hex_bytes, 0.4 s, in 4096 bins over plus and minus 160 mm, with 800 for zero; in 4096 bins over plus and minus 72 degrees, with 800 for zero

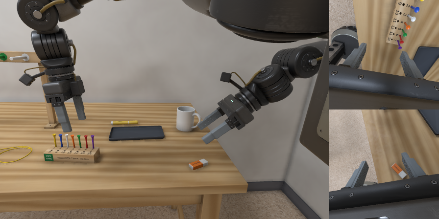R 117 225 480, -74 67 2, 3 0 100, 76. L -250 214 502, 14 99 0, 3 -1 100, 76. Camera 362, 1 32 95, 100 -3 0

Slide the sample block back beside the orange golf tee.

done
